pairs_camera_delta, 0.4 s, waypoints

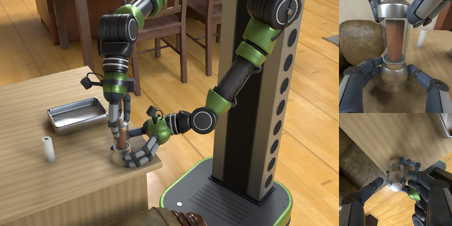R -126 29 1079, 1 82 57, 11 -56 82, 51, tips 0 -35 145, 12 34 146, -12 34 146. L -122 105 1137, -79 51 -33, -57 -41 72, 53, tips 0 35 146, 12 -32 147, -12 -38 146. Base. Camera 751, -1 -82 -57

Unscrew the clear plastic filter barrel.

R: position x=+0 y=+0 z=+0 grip=-1 thumb thumb_x=+0 thumb_y=+2 thumb_z=+0 index index_x=+0 index_y=-2 index_z=+0 middle middle_x=+0 middle_y=-2 middle_z=+0 | L: position x=+0 y=+0 z=+0 grip=-20 thumb thumb_x=+0 thumb_y=-37 thumb_z=-15 index index_x=+0 index_y=+29 index_z=-9 middle middle_x=+0 middle_y=+29 middle_z=-7
